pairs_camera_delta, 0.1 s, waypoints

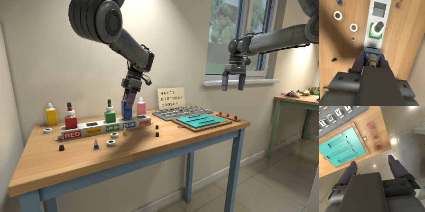R 386 -93 840, -2 97 22, 95 -5 31, 94. L -149 -4 733, -27 96 6, -52 -19 83, 43. Base. Camera 269, 2 -97 -22

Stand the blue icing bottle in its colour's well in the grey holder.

R: position x=+0 y=+0 z=+0 | L: position x=-2 y=+29 z=+8 rotation rx=+0.0 ry=+0.1 rz=+0.1 grip=-8 | base forward=+0 left=+0 turn_left=+0.0
